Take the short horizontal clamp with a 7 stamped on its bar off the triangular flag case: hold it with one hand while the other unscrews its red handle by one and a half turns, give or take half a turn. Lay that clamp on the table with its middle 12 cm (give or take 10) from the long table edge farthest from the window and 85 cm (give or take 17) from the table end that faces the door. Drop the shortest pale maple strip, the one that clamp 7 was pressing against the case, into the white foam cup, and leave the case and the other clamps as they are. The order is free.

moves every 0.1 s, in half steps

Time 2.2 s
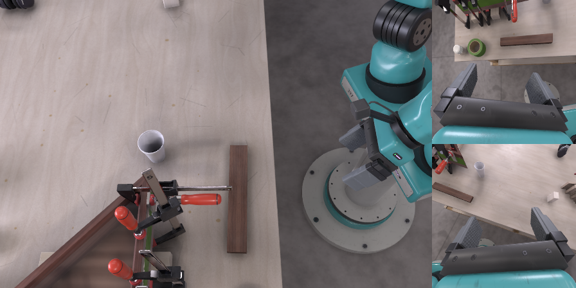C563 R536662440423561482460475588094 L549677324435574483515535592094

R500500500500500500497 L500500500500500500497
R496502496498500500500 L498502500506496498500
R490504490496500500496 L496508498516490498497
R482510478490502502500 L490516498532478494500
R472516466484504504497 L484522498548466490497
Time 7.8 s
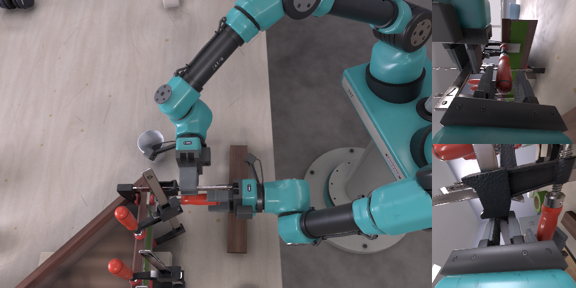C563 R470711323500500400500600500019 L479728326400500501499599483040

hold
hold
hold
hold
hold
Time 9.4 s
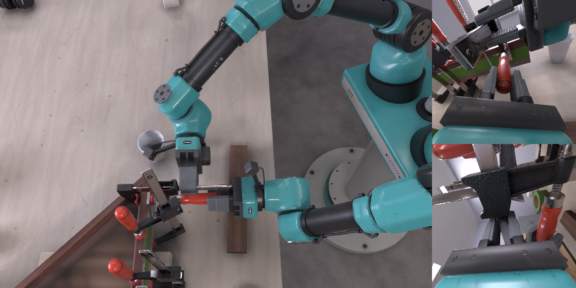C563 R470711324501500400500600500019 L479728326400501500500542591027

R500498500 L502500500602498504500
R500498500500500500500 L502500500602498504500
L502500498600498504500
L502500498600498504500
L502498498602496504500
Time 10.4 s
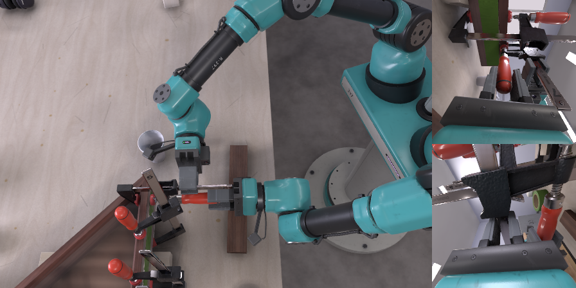C563 R470711324502500400500600500019 L479728326400500500500400507027

L502500500600498502500
L502500500602498502500
L502498500598498502510
L502498500564498502508
hold
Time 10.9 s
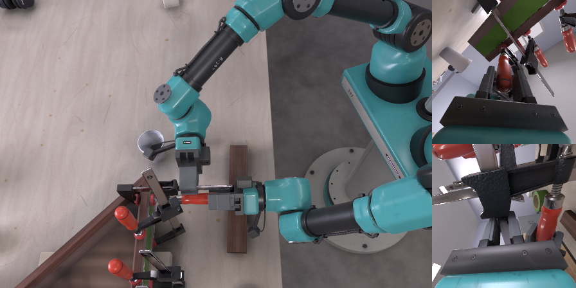C563 R470711323501500400500600500019 L480728326400500499501423436035

hold
L498500500496500500500
L498500500462500498500
L500500500420500498500
L502500500402500498500
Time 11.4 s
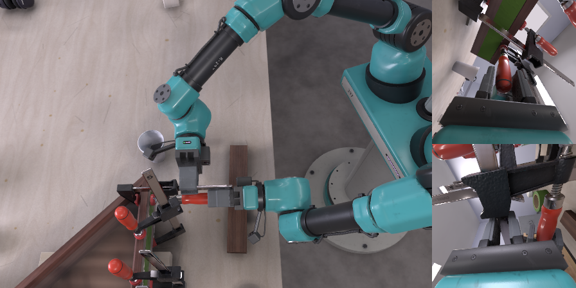C563 R470711324501500400500600500019 L479728326400500499500404471035

L500500500400500496500
L500500500400500496500
L500500500400500498500
L500500500398500498500
L500500500398500498500
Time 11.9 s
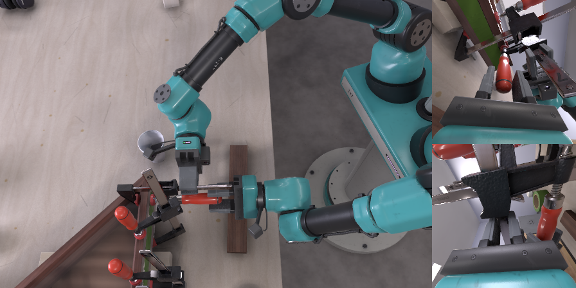C563 R470711324501500400500600500019 L479728326400500499499416554035

L500500500400500496500
L500500500400500496500
L500500500400500498500
L500500500398500498500
L500500500398500496500
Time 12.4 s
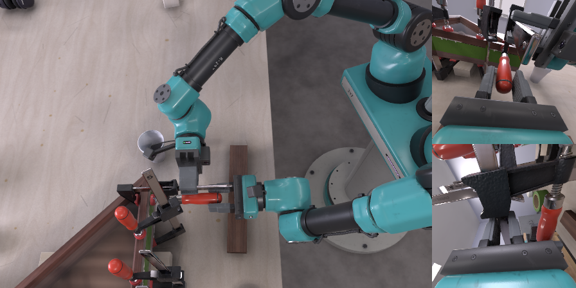C563 R470711324501500400500600500019 L479728326400500499499507600035

L500500500398500496500
L500500500400500498500
L500500500400500498500
L500500500400500496500
L500500500400500496500
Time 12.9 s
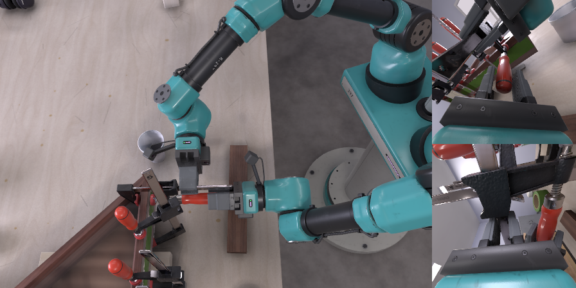C563 R470711324501500400500600500019 L479728326400500499499580560035

L500500500398500496500
L500500500398500498500
L500500500412502498465
L500500500450500498500
hold
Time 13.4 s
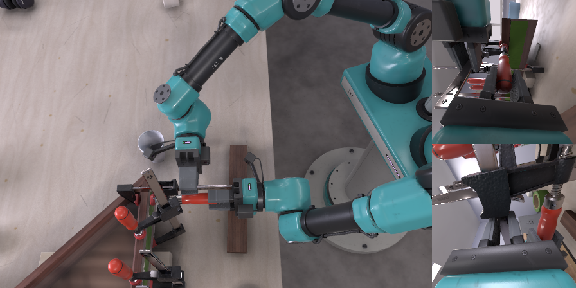C563 R470711324501500400500600500019 L479728326400500499500599484027

hold
L502500500512500500500
L502500500552500502500
L502500500586500502500
L502500500600500504500
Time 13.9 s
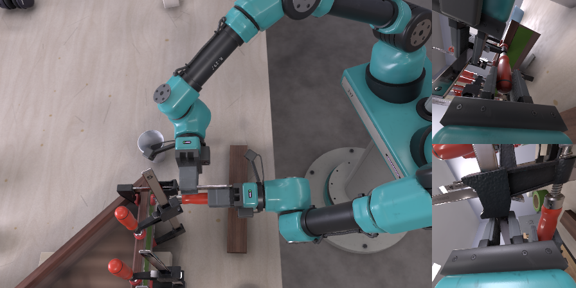C563 R470711324501500400500600500019 L479728326400500499500596528027

L502498500602500504500
L502498500602500504500
L502498500602498504500
L502498500600498504500
L502498500600498504500
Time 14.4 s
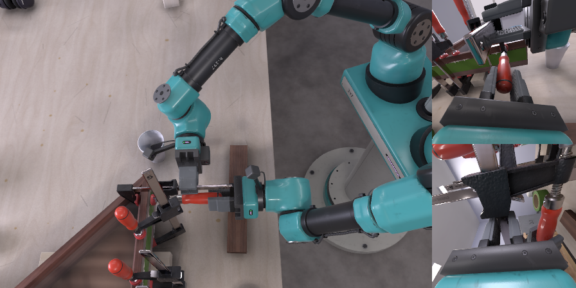C563 R470711324502500400500600500019 L480728326400501500500531595027

L502498498602498504500
L502498498602498504500
L502498498602496504500
L502498498602496504500
L502498498600496504500
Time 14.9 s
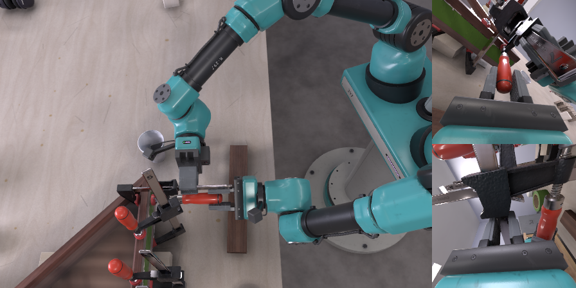C563 R470711324502500400500600500019 L480728326400501501500439579027

L502498498602496504500
L502498498602496504500
L502500498602496502500
L502500498600496502500
L502500498600496502500
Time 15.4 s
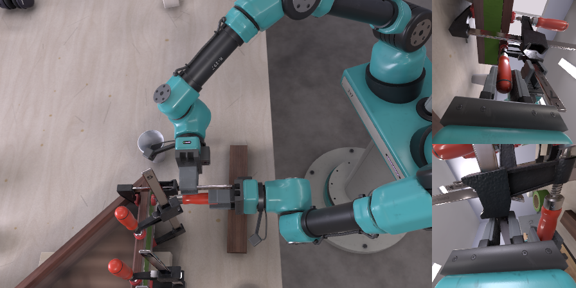C563 R470711323501500400500600500019 L480728326400500500500400505027

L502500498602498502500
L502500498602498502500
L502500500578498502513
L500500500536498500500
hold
